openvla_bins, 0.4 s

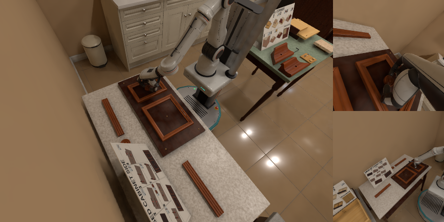R -131 -155 1069, -8 51 86, -88 -43 18, 19, tips 24 38 155, 24 95 157, 9 63 92, -14 60 82, -31 59 74. Base. Camera 873, 7 -51 -86

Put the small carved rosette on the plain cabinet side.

127 128 132 128 128 128 8 128 128 128 128 128 128 128 128 128 128 128 128 128 128 128 128 128 128
